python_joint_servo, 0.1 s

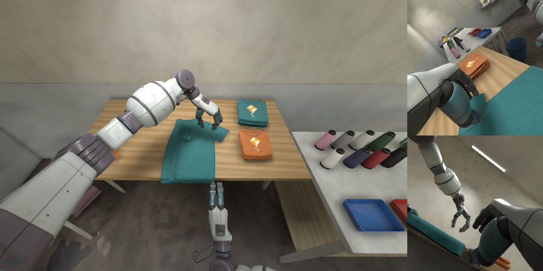R joints 14 32 -60 110 -111 -71 112, 456 -47 19, 97 -1 -26, 26 1 97, 56, tips 21 20 153, 30 96 155, 6 96 155. L joints 79 20 -55 72 87 -81 -62, 767 -23 108, -1 -2 -100, 20 98 -2, 36, tips 21 -30 153, 30 -86 154, 6 -86 154. Torso joints 488. Base. Head 0 48. Camera 189 0 672, 67 0 -74, 0 -100 0
right.servo_j([0.236, 0.564, -1.044, 1.915, -1.932, -1.237, 1.960])
right.gripper.move(0.056)
right.move_thumb(0.021, 0.020, 0.153)
right.move_index(0.030, 0.096, 0.155)
right.move_middle(0.006, 0.096, 0.155)
left.servo_j([1.376, 0.346, -0.959, 1.253, 1.519, -1.408, -1.087])
left.gripper.move(0.036)
left.move_thumb(0.021, -0.030, 0.153)
left.move_index(0.030, -0.086, 0.154)
left.move_middle(0.006, -0.086, 0.154)
torso.move(0.488)
base.move(0.000, 0.000, 0.000)
head.move(0.000, 0.837)

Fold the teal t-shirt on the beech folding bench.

right.servo_j([0.256, 0.550, -1.054, 1.866, -1.962, -1.254, 2.004])
right.move_middle(0.006, 0.096, 0.154)
left.servo_j([1.423, 0.237, -0.988, 1.084, 1.526, -1.458, -1.248])
left.move_middle(0.006, -0.087, 0.154)
